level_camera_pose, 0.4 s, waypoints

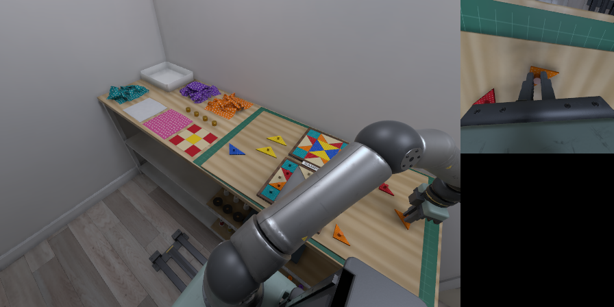R 612 631 301, 0 100 0, -43 0 -90, 12. Base. Camera 1486, 0 72 69, 100 0 0
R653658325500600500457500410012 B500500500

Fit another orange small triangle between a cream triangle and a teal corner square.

R634649328500600500460500409000
